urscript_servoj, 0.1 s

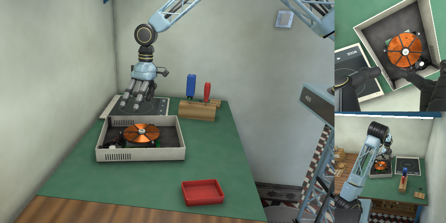R joints 29 47 21 88 -14 47 -73, 789 -180 159, 2 8 -100, 38 92 9, 33, tips 0 -34 159, 30 124 157, 0 22 160, -30 125 157. Torso joints 561. Base. Camera 685 741 557, 0 -90 -43, -100 -2 4
servoj([0.5103, 0.8248, 0.3578, 1.5348, -0.2358, 0.8284, -1.2814])
rq_move(200)
set_thumb([0.000, -0.034, 0.159])
set_index([0.030, 0.124, 0.157])
set_middle([0.000, 0.022, 0.160])
set_ring([-0.030, 0.125, 0.157])
set_torso([0.561])
set_base([0.000, 0.000, 0.0000])

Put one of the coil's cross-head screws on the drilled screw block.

servoj([0.5090, 0.8978, 0.4326, 1.4504, -0.3137, 0.8882, -1.5241])
rq_move(215)
set_thumb([0.000, -0.028, 0.159])
set_index([0.030, 0.125, 0.156])
set_middle([0.000, 0.018, 0.160])
set_ring([-0.030, 0.124, 0.158])
set_base([0.000, 0.000, 0.0001])
